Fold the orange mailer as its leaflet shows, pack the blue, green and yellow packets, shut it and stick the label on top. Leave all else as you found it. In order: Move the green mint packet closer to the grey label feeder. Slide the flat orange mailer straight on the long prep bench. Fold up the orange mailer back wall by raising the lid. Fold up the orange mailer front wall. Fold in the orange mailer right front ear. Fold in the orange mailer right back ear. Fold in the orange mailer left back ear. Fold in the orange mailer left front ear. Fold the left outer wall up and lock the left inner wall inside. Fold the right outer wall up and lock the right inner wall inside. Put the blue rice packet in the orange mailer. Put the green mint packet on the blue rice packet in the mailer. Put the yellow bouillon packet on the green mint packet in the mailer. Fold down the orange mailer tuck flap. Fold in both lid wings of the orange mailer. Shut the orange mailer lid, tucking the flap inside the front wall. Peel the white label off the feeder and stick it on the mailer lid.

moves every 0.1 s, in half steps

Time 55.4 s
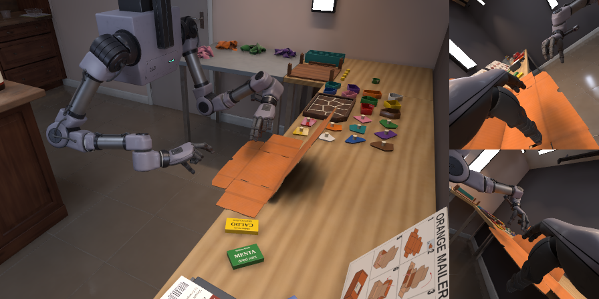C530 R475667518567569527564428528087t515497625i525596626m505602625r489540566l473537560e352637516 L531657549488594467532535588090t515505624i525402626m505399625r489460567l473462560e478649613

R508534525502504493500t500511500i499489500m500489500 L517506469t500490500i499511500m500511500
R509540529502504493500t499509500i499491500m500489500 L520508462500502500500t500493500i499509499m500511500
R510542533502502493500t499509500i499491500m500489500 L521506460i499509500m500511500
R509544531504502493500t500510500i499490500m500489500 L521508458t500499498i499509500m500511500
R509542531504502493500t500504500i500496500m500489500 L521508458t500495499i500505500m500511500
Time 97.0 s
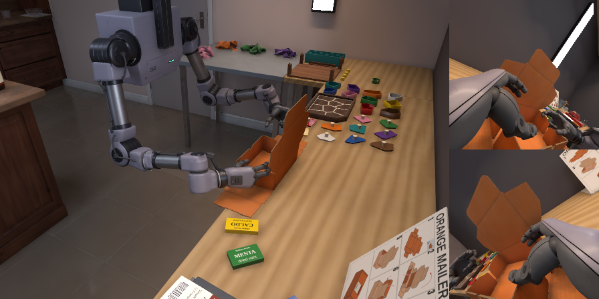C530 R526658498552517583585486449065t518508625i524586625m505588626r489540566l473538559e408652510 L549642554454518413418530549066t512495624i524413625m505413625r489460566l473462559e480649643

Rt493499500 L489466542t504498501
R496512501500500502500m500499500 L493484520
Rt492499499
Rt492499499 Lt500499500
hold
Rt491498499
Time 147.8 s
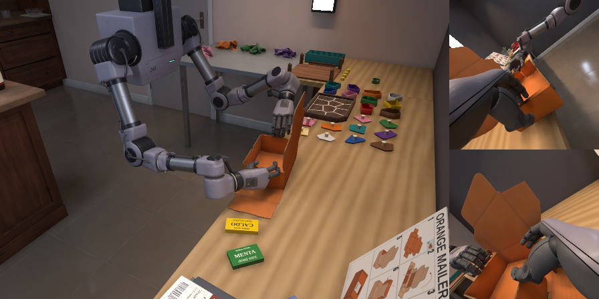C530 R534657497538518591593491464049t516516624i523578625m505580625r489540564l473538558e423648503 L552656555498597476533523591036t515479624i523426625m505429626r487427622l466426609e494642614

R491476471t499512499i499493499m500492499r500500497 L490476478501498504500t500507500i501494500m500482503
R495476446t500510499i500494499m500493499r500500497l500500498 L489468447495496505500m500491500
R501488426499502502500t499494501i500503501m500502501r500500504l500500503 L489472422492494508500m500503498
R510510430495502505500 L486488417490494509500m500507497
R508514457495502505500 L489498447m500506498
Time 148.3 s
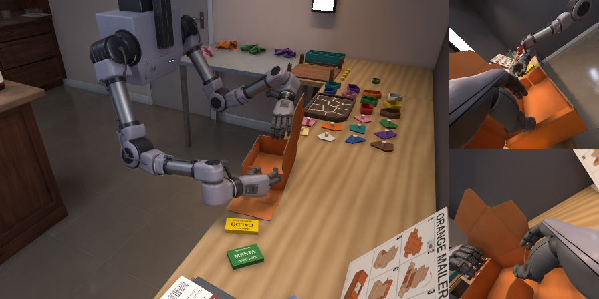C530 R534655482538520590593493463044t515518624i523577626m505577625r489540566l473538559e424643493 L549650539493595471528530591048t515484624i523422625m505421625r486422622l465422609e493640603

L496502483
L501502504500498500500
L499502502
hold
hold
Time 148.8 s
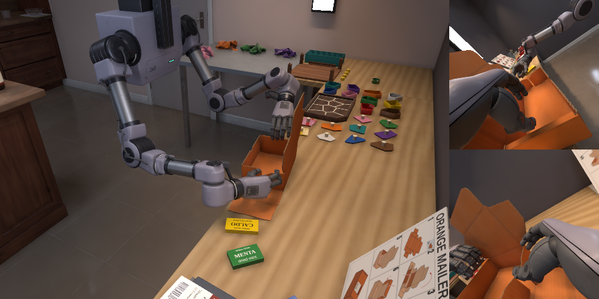C530 R534655482538521590592493463046t514516625i523577626m505577625r489540566l473538559e425642492 L548650538493595470527530591047t515484624i523422625m505422625r486422622l465422609e492640601

hold
R535534481487504513500 L494534468497498503500
R564564468477508524500 L489568439493496506500
R569554489478508520500 L490588443
R545528526488504511500 L496580474
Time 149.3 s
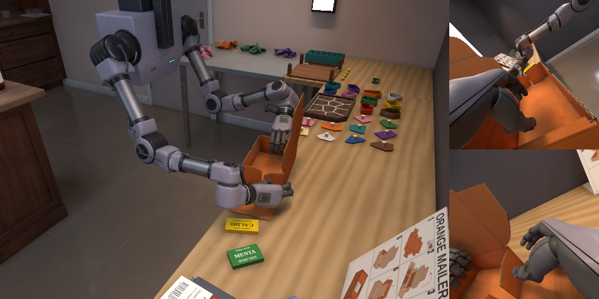C530 R545665479538536585591499459046t515516625i523577626m505577625r489540566l473538559e437638493 L547663529491594467525534591047t515484624i523422625m505422625r486422622l465422609e488640597

R528514557495502505500 L495568497
R519506561 L496552501
R514500548 L501530498
R503498528500504500500t501499500 L502516500
R488500517500506500500 L498512500
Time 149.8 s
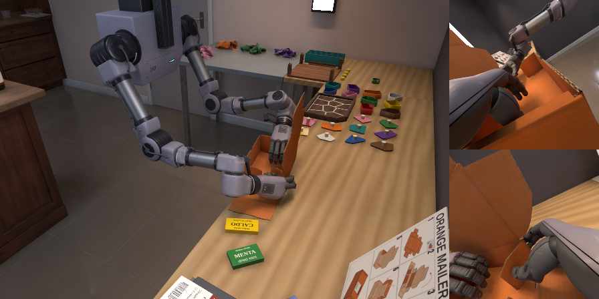C530 R548666491539537584591500458046t515516625i523577626m505577625r489540566l473538559e439642503 L547672529491594468525534591045t517483624i523422625m505422625r486422622l465422609e487641598

R474502510500508500500
R465502508500512500500 L496510499t498502501
R465500506500514500500 Lt498503501
R467502508500514500500 Lt497504501
R473502507500512500500 Lt497506501
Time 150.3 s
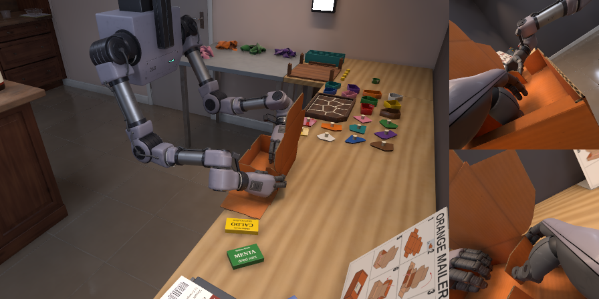C530 R541666492548538579585500448048t515516625i523578626m505579625r489540566l473538559e428648510 L547672529491594468525533591043t515480624i523422625m505422625r486422622l465422609e487641598

R481502498500508500500
R487502487500504500500m500498500 Lt497508501
R481500465500502500500m500497500 L498508500498500500500t497509501
R468500446t500501500i500498499 Lt497510501
R453500435 Lt497511500
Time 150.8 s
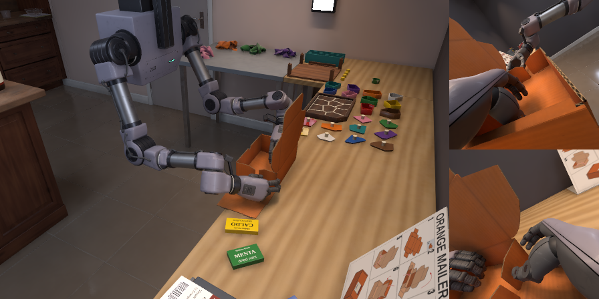C530 R536666485551538577584500445046t515516625i523577625m505577626r489540566l473538559e422649506 L547672529491594467525534591043t516480624i523422625m505422625r486422622l465422609e487641598

R449500434i500499500 L498510500
R457500449m500501500 Lt497511500
R472500468 Lt497512501
R488502486i500501500
Lt497512501
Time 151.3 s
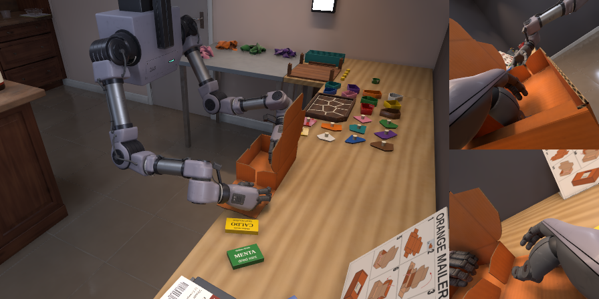C530 R528666475551538578584500445046t515516625i523577625m505578626r489540566l473538559e414647496 L547672529491594467525534591044t516482624i523422625m505422625r486422622l465422609e487641598

R500500500
Lt496513500
Lt496514500
Rt499497500i500504501m500502500r500500501
Rt499488501i501509502m500509501r500498513l501498506 Lt496514500
Rt500481501i502520501m500519501r500510538l500500526 Lt496514500
Rt501480500i502520499m500519501r497547553l496525546 Lt496515500
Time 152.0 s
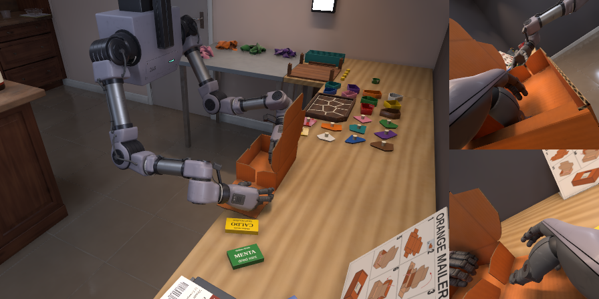C530 R528666475551538578584500445077t515501626i525594627m505591627r489542594l474535577e415647496 L547672529491594467525534591045t516482624i523422625m505422625r486422622l465422609e487641598

Rt501485498m500516500r495564540l489555540
Rt500490497i501508497m500512498r495555516l488559518
Rr498522500l492536499 Lt495516500
Rr499509498l496518494
Rl498510495 Lt495516500
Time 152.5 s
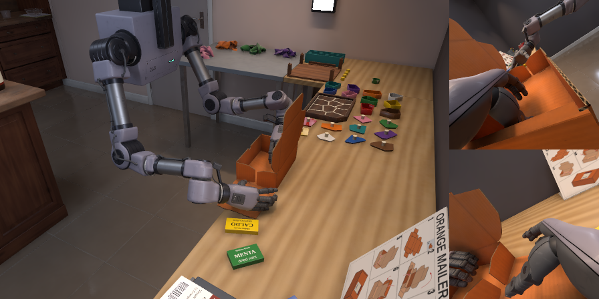C530 R528666475551538577584500445096t515488623i526602626m505606625r484604622l462596606e414647496 L546671528491594467525534591046t515483624i523422625m505422625r486422622l465422609e487641598

Rl498510495
R497502503t500507502i500501500m500498501r500498500l500499500
R483496508502500500500t500511502i500497500m500494501r501494500l502492503 Lt495516499
R467488516504500499500t500513501i499494500m500491500r501491500l502490505 Lt495517499
R436478526508500498500t500512500i499491499m500489499r501489500l501495502
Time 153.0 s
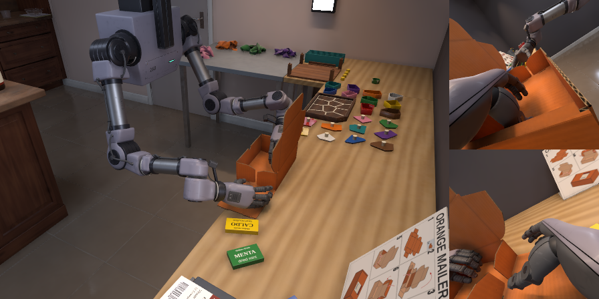C530 R524664477551537578584500445083t515500625i525596626m505599625r485598622l463589609e411647496 L546671528491594467525534591046t515484624i523422625m505422625r486422622l465422609e487641598

R412472536511500495500t500510500i499491500m500490500r501489500l500501500
R391472543513500495500t500504500i499490500m500490500r501489500
R383476543517500494500t500504500i500495500m500495500r500495500 Lt497513500
R376480540519500491500i500497500m500495500r500496500 Lt498512500
R377488536520502491500i500501500m500499500r500498500l500501500
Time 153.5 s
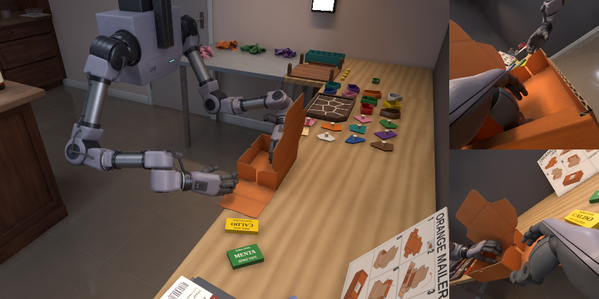C530 R496657486553524581583502445064t515508624i524586626m505588625r486586622l463589609e377642493 L547671529491594467525534591049t513486624i523422625m505422625r486422622l465422609e487641598

R391502524521504493500t500506500i500498500m500498500l500499500 Lt499511500
R407514514521508495500t500501500m500498500l501497501
R418524503522510497500t500503500i500499500l501495500 Lt500510500
R427546489526516498500t500498500i500499500m500498500
R439570469528520497500
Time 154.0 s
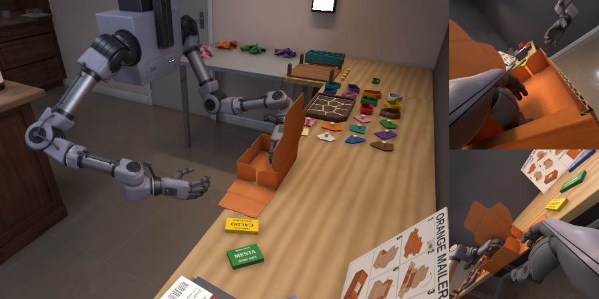C530 R474664487562506578577511437059t515511624i524585626m505585625r486585622l464584609e355623481 L547671529492594467525534591049t514486624i523422625m505422625r486422622l465422609e487640598

R471588458527520500500 Lt500509501
R505592453521516501500 Lt501508501
R538576462513512503500
R556554474507506502500
R560528484 Lt501509500
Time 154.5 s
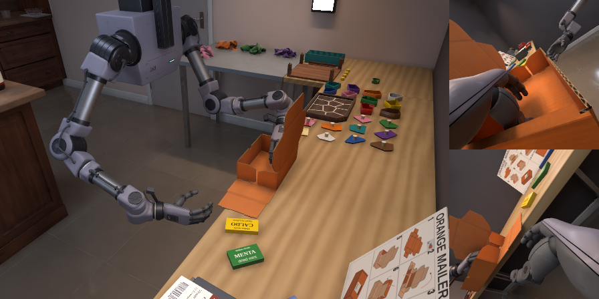C530 R480682477570496571570521432060t515509624i524584626m505585625r486585622l464584609e366637492 L547671529492594467525534591047t514485624i523422625m505422625r486422622l465422609e487640598

R557510488500502502500
R546488493 Lt501508500
R532472496 Lt501508501
R518452500496498499500
R509438502491496496500
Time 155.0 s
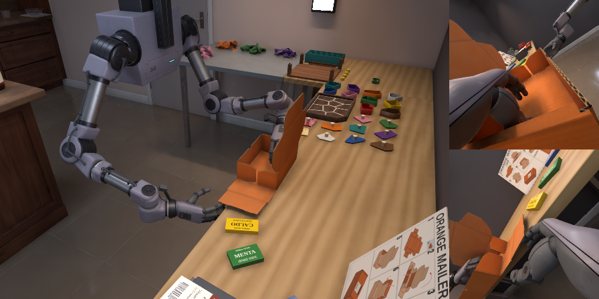C530 R490675476570497571570519432060t515509624i524584626m505585625r486585622l464584609e373641493 L547671529492594467525534591047t515484624i523422625m505422625r486422622l465422609e487640598

R505440505481490490500 Lt501508501
R503454505471486482500
R505464505461480476500
R507468504455478474500
R510472508453476474500 Lt501508500
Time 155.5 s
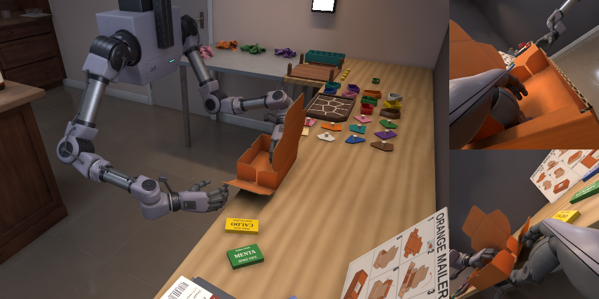C530 R492665477559510580580486442060t515509624i524584626m505585625r486585622l464584609e374638486 L547671529492594468525533591047t515484625i523422625m505422625r486422622l465422609e487640598

R513474509452476472500
R513474509455474474500
R515474511453474474500
R517474512453476474500 Lt501507500
R520476514452476472500
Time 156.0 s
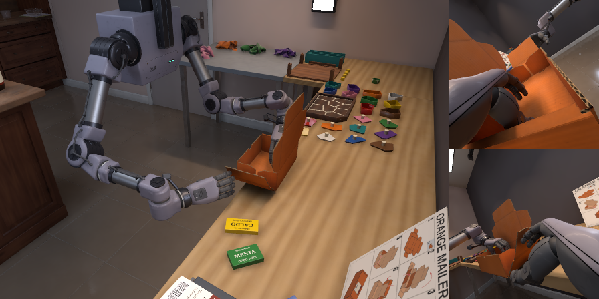C530 R495659480546532583582449474060t515509624i524584626m505585625r486585622l464584609e384638482 L547671529492594468525533591047t515485624i523422625m505422625r486422622l465422609e487640598

R521476518452476472500i500500499
R521476518453476474500
R521478520455476474500 Lt501506501
R523478519453474474500i500501500
R526478523453474474500 Lt502506501
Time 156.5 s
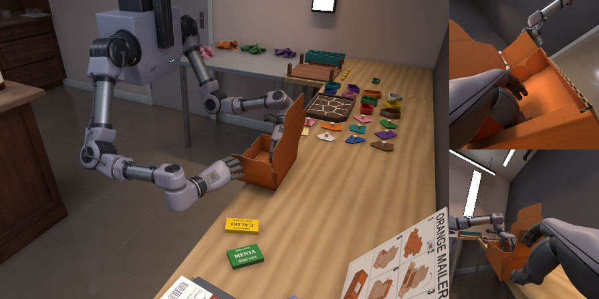C530 R501654484539555573568429517060t515509624i524584625m505585625r486585622l464584609e395639481 L547671529492594468525533591047t515484624i523422625m505422625r486422622l465422609e487640598

R526480523453476474500i500501501
R525482527455476474500i500501501
R525484527455478476500
R526490533464480480500i500501500 Lt501506501
R525502537472484486500
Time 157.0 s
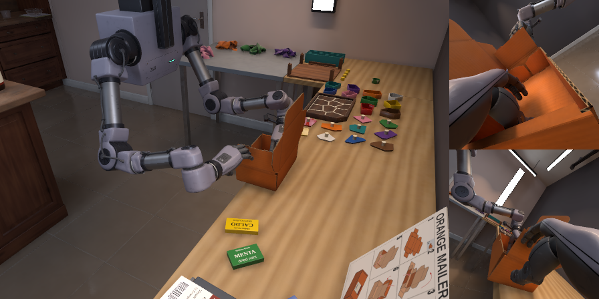C530 R509651490540571558546430555060t515509624i524584626m505585625r486585622l464584609e408641484 L547671529492594468525533591047t515484624i523422625m505422625r486422622l465422609e487640598

R522516542484490494500
R521524542490496500500
R518526541489498507500
R515524537482500512500
R512518532476500518500
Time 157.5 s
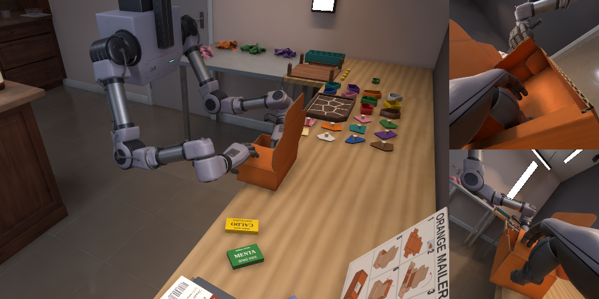C530 R514656499535580549546440565060t515509624i524584625m505585625r486585622l464584609e417645494 L547671529492594468525533591047t515484625i523422625m505422625r486422622l465422609e487640598

R508514525468500522500 Lt501505500
R506512517467500524500
R502514510469502524500
R499514504476502518500
R496512501482500512500i500499500
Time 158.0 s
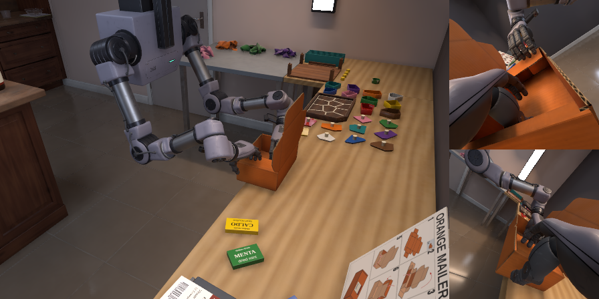C530 R515659501521594528555465576061t515509624i524585625m505585625r486585622l464584609e428647506 L547671529492594468525533591046t515483624i523422625m505422625r486422622l465422609e487640598

R494508499492500508500
R496504501
hold
hold
hold
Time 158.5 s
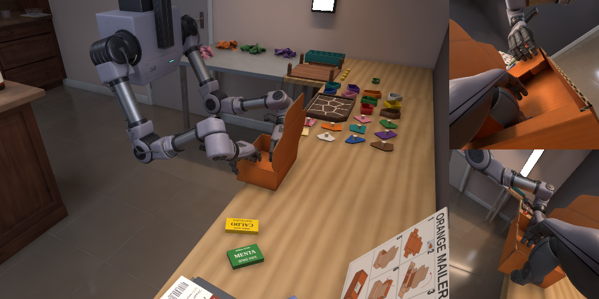C530 R514660501518595525556469577061t515509624i524584625m505586625r486585622l464584609e429647508 L547671529492594468525533591047t515484624i523422625m505422625r486422622l465422609e487640598

R499508502497498503500t500503500i500497500m500500501r500496500l501495500
R503514505493496506500t500505500i500495500m500500501r500495500l501493500
R508522508488494509500m500499500r500495500l501493500
R511530510484492510500t500504500i500501500m500499500r500495500l501494500
R511538510480490513500t500504500r500501500l501494500
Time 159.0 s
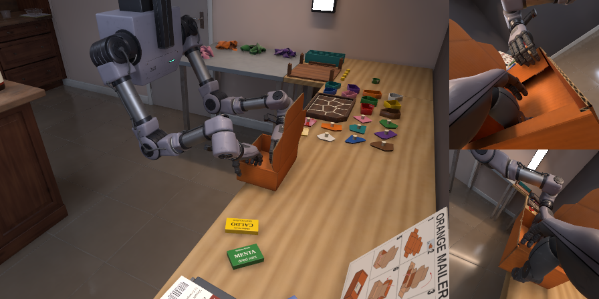C530 R516665502512598518553478582054t515514624i524582625m505585626r486580621l466575609e435646512 L547671529492594468525533591047t515484624i523422625m505422625r486422622l465422609e487640598

R508542508480490513500t500504500r500501500l501494500
R505538505482490511500t500504500l501494500
R500534502486490510500t500504500l500500501
R498522500491492506500t500504500
R495512497495496503500t500504500
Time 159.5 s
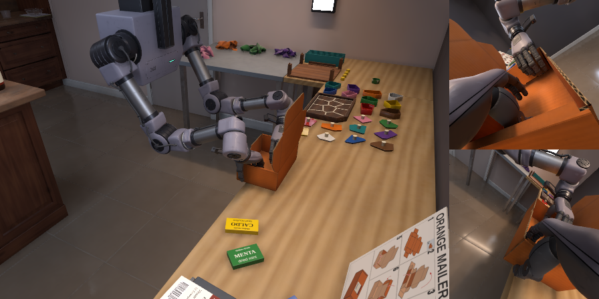C530 R518672503504600507547492588049t515520625i524583625m505585626r486582621l466574610e442644519 L547671529492594468525533591046t515484624i523422625m505422625r486422622l465422609e487641598

R495506495t500504500l500501500
R493504496t500504500l500501500
R492502494500500502500l500501500 Lt501506501
R492502494t500503500l500501500
R494500493t500503500l500501500
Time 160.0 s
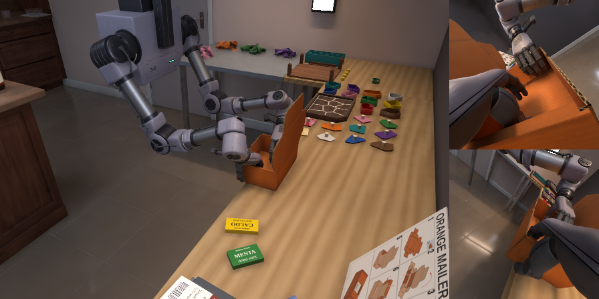C530 R517672502503600506547493588044t515525625i524584625m505585626r486582622l466577610e442644518 L547671529492594468525533591046t515483624i523422625m505422625r486422622l465422609e487640598

R492500494t500503500l500501500
R492500494500500500500t499503500l500501500
R492502494t499503500r500499500l500501500
R495500495t500503500l500501500
R495500497502498500500t500503500r500499500
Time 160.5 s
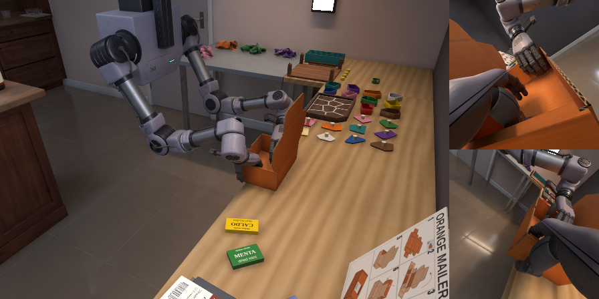C530 R516672500503600506547493588040t515530624i524584625m505585626r486583622l465579610e441644517 L547671529492594468525533591046t515483624i523422625m505422625r486422622l465422609e487640598

R497500497t500503500r500499500l500501500
R497502497502498500500 Lt501507500
R496502499502498500500t500502500i500499500r500499500
R496500499502498500500t500503500l500501500
R496500499502498500500
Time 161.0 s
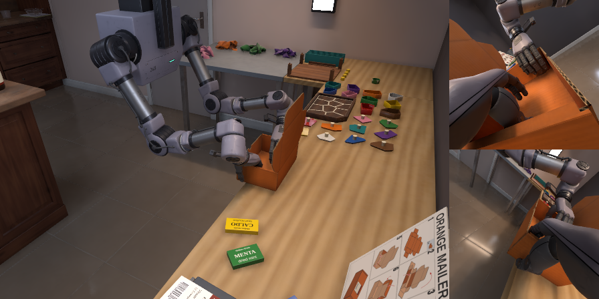C530 R516672500504600508545491589036t515534625i524584625m505585626r486583622l465580610e441644516 L547672529492594468525533591046t515484624i523422625m505422625r486422622l465422609e487640598

R497500497502498500500t500503500i500499500 Lt501507501
Rt500503500l500501500
Ri500499500r500499500
R496502499498500500500t500503500
Rt500503500r500499500l500501500
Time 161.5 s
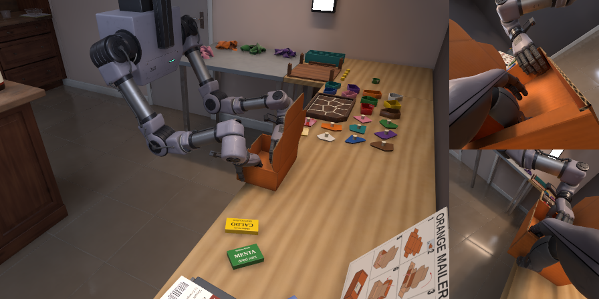C530 R516672500504600508544491589032t515538625i524585625m505585626r486583622l465581610e441644515 L547671529492594468525533591046t515484624i523422625m505422625r486422622l465422609e487640598

R496500499498502500500t500503500i500499500
R495500497498502500500t500503500
R496500499498502500500t500504500l500501500
Rt501507498i500497500m500498499r500499500
R498500499499500502500t502519492i499490500m500494499r500498500
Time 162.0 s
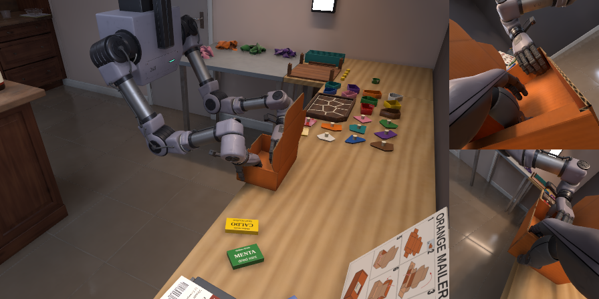C530 R515672499504600507545492589028t515542625i524584625m505585625r486583622l464583610e441644516 L547671529492594468525533591046t515484624i523422625m505422625r486422622l465422609e487640598

Rt504530484i499483498m500491498r500496500l500499500
R498500500t505531482i499481497m500490498r500495499
Rt505530483i499481497m500490498r500495499
Rt505530484r500495499l500499500
Rr500495500
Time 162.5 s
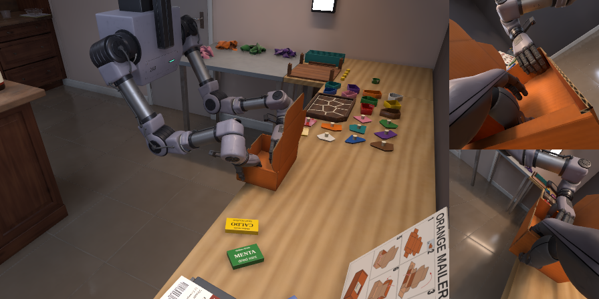C530 R515672499503600507545493589018t515547623i523579625m505580624r486580621l465581610e441644515 L547671529492594468525533591047t515485624i523422625m505422625r486422622l465422609e487640598

Rm500493499r500495500
hold
Rr500495500l500499500 Lt501505500
hold
R501498506501498498500m500496500
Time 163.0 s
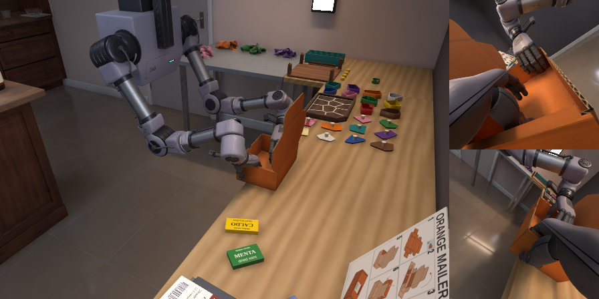C530 R515672499503600506545493589014t515548623i523576625m505577624r487577621l465580610e441644515 L547671529492594468525533591048t515485624i523422625m505422625r486422622l465422609e487640598

R503498503r500499500
R503498503503498497500 Lt502504501
R503498503504496499500t505529485i499485498m500494499r500496499
R501500504504496499500 Lt502503501
Ri499485497
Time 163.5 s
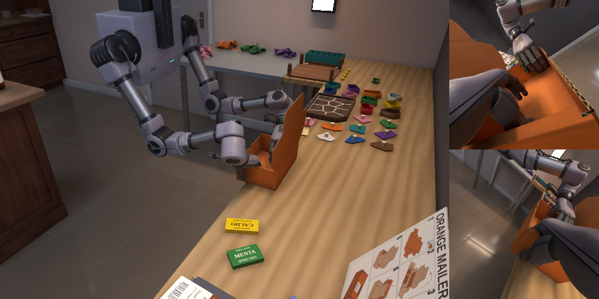C530 R515673498504600509542491590010t515550623i523575625m505575624r487575621l465580610e441644514 L547671529492594468525533591048t515485624i523422625m505422625r486422622l465422609e487640598

Rm500496499r500496500
R503498505
Rt505526485r500499500l500499500 Lt502502500
Rt505526485i499486497m500495499r500497500l500499500 Lt502501500
R504498507501500498500t505528485 Lt502501501
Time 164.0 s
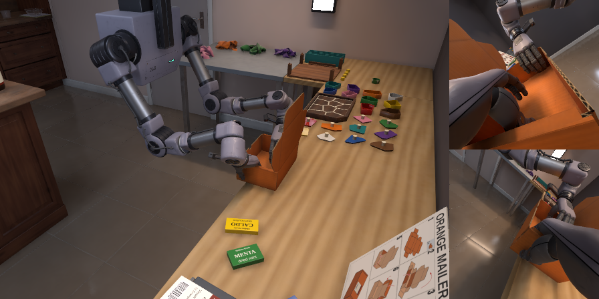C530 R515673498504600509542491590005t515552622i523572624m505572624r487572621l465580610e441644513 L547671529492594468525533591048t515485624i523422625m505422625r486422622l465422609e487640598

Rr500497500l500499500
Ri500489498m500498500r500497500 Lt503501501
R503498505498502500500r500498500l500499500
R503498505496502501500r500499500l500498500 Lt503500500
R503498505497502503500t505527485i499488497l500498500
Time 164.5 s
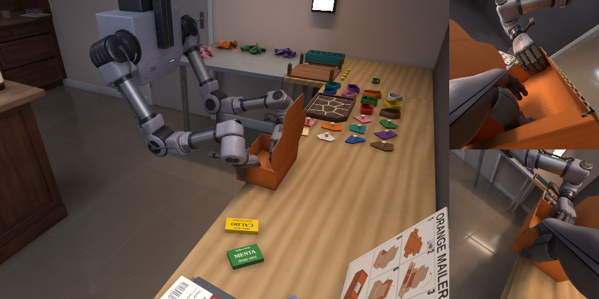C530 R514673498503600506542493590004t515553623i523572625m505572624r487571622l465579609e441644514 L547671529492594468525533591048t515485624i523422625m505422625r486422622l465422609e487640598

R503500503497502503500l499499500
R503500503496502501500r500498499l499499500
R501500504496502501500r500497499l499499500 Lt503500501
Rt504526486r500496499l499499500
R501500504498502500500i500487497r500495499l499499500 Lt503500501
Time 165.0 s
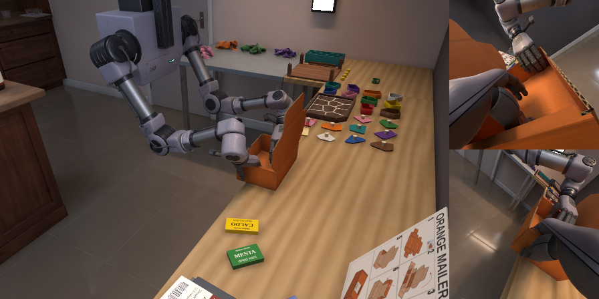C530 R514672498502600503544496590004t515553623i523572625m505572624r487572621l466578609e442643516 L547671529492594468525533591047t515484625i523422625m505422625r486422622l465422609e487640598

Ri500487497l500498500
Ri500487497
Ri500487497
Ri500487497l500498500
Ri500487497
Rt504520490i500490498m500499500r500496499
Rt503515493i500493498 Lt503500500
R503502503t503512495i501494499m500501500
R501504504502500501500t502510496i501496499r500497499
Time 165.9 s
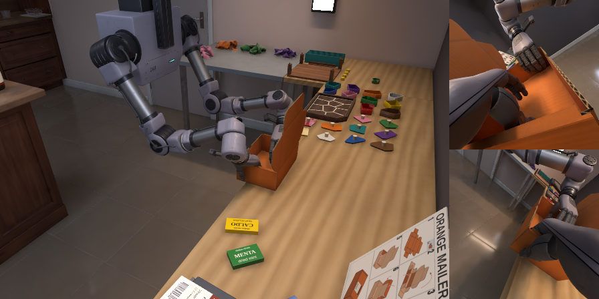C530 R515672498502600503544497590006t515552623i523572625m505573625r487571621l466574609e442643516 L547671529492594468525533591047t515484624i523422625m505422625r486422622l465422609e487640598

R501504504503500503500t501509496i501497499m500501500l500499500
R500506502503500505500t501508497i501498500r500498500
R501508504506502507500i501498500
R501508504506502509500t501507497i501498500r500499500
R501510504507500511500i501498500
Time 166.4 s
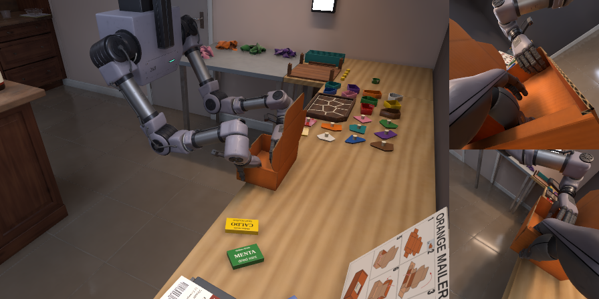C530 R515673498496600507544496590007t515551623i523572625m505574625r487571621l466574609e443642515 L547671529492594468525533591047t515484624i523422625m505422625r486422622l465422609e487640598

R501510504507500511500i501499500 Lt502500500
R499510504507502511500t500508497i501500500
R497512505507502511500i501500500l499499500
R499512504507502511500t501511496i500499500
R499514502507502511500
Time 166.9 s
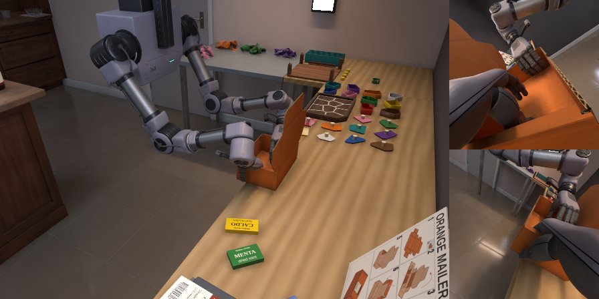C530 R515674498489599511544496590009t515549624i523572625m505574625r487571621l466574609e446640513 L547671529492594468525533591047t515484624i523422625m505422625r486422622l465422609e487640598

R497514503507502511500
R497514503506502509500
Lt502499501
R495514503505504505500r500501500
hold
Rm500501500
Rr500499500
Rr500499500
hold
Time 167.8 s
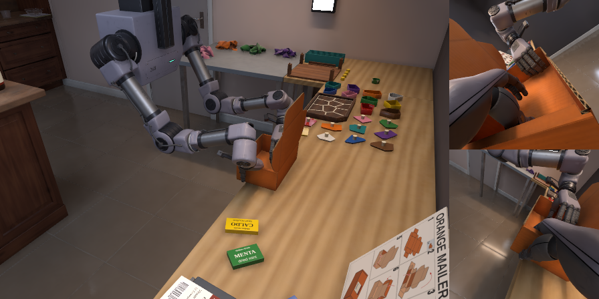C530 R515674498486598511543496590009t515549624i523571625m505574624r487571621l466574609e448639512 L548671529492594468525533591047t515484624i523422625m505422625r486422622l465422609e487640598

hold
Rr500501500
R495516503 Lt502500500
hold
R495518503r500499500
hold
R495516503504504501500
R495514503503504495500
R495510503502502491500r500501500
R492506502499502488500 Lt501500500
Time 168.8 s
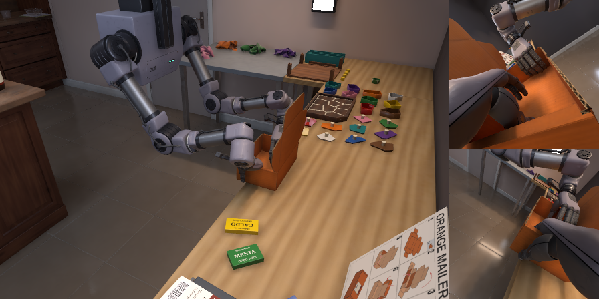C530 R515674498492599511542494590009t515549624i523571625m505574624r487571621l466574609e446640513 L548671529492594468525533591047t515484624i523422625m505422625r486422622l465422609e487641598

R496502501498502484500 L496510499
R502498500498502484500r500499500 L499508496
R513498495501502485500r500499500 L510506489t501500501
R528498487 L523506484
R542498479 L538506478
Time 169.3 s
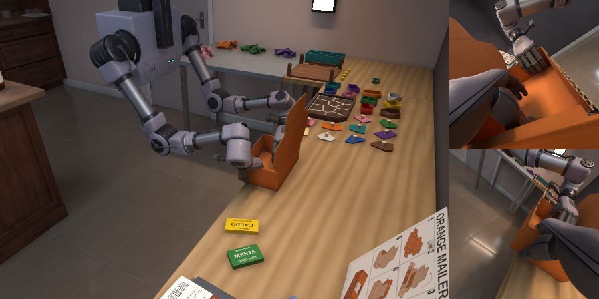C530 R518674496501600508542492591009t516549624i523572625m505575625r487571621l466574609e445641512 L550671527491594468525533591046t516483624i523422625m505422625r486422622l465422609e490638597

R550498478 L544506477
R548498478 L544506477t499501500
R546498477 L540506478
R544498477 L540506478
R544498477 L542506478
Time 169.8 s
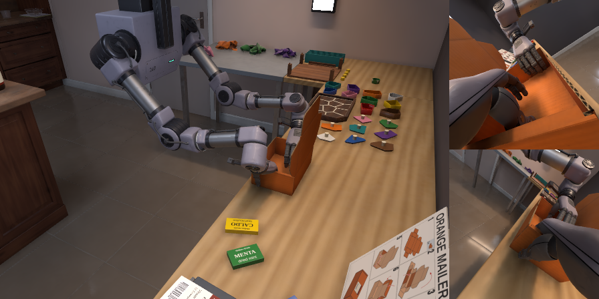C530 R530674491501600509542492591009t516549624i523572625m505575625r487571621l466574609e455632507 L562672521491594468525534591045t515482624i523422625m505422625r486422622l465422609e502628593

R537498483501500496500 L535506481t500503500
R526498488 L522506489
R513500495501502498500t500511496 L511506495
R504500499 Lt499503501
L500504500
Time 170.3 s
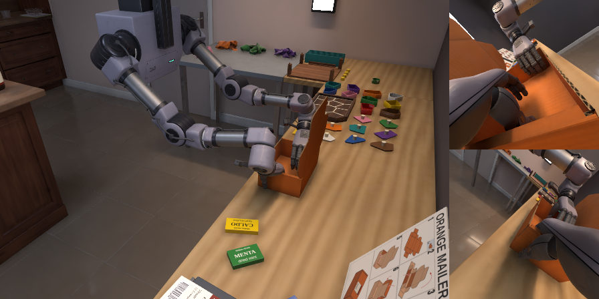C530 R535674488502600508541492591009t516550624i523572625m505575625r487571621l466574609e460626504 L566672519491594467525534591045t515482624i523422625m505422625r486422622l465422609e509620591

Lt499504501
Rt500510496
Rt500505498 L498506500
Rt500499500i500499500l500501500 Lt500504500
Ri500501500m500501500r500501500 Lt500505500
